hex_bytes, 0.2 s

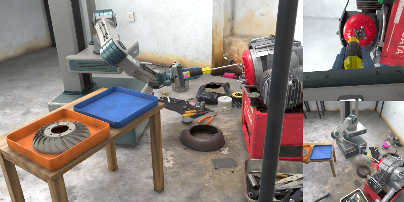R 198 556 1534, 97 -19 -12, 17 98 -14, 31. Base. Camera 952, -2 42 91, 100 6 0

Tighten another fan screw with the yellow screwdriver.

81C7C27C0800800800CEF800800800
